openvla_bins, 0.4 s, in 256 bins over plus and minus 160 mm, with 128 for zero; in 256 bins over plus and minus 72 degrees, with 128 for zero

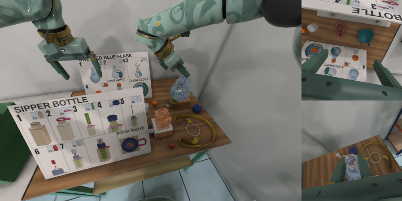R 144 -119 423, 72 44 53, 9 71 -70, 28. L -256 -98 381, -3 59 81, -99 10 -11, 110. Base. Camera 1295, 0 -71 -71

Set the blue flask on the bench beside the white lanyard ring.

138 198 115 128 157 158 0 128 128 128 128 128 128 255 128 128 128
